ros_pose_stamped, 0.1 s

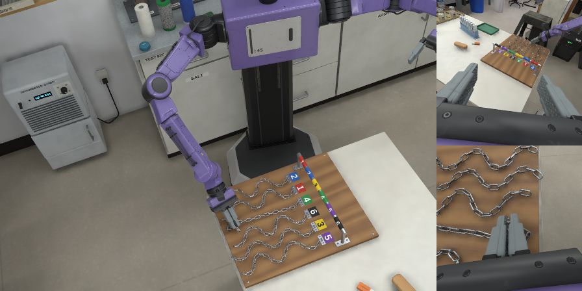R 660 -260 30, 66 29 -70, 40 -92 0, 7. L 391 454 364, 57 -74 -35, -80 -60 -1, 94. Camera 1527 -239 1571, -62 -2 -78, 13 98 -12
right_pose: {position: {x: 0.6597, y: -0.2599, z: 0.0297}, orientation: {x: -0.902, y: -0.190, z: -0.381, w: 0.079}}
right_gripper: {position: 0.0071}
left_pose: {position: {x: 0.3914, y: 0.4536, z: 0.3639}, orientation: {x: 0.734, y: -0.369, z: 0.513, w: 0.250}}
left_gripper: {position: 0.0940}

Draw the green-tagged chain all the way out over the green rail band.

right_pose: {position: {x: 0.6603, y: -0.2590, z: 0.0305}, orientation: {x: -0.902, y: -0.190, z: -0.381, w: 0.079}}
right_gripper: {position: 0.0321}
left_pose: {position: {x: 0.3914, y: 0.4535, z: 0.3640}, orientation: {x: 0.734, y: -0.369, z: 0.513, w: 0.250}}
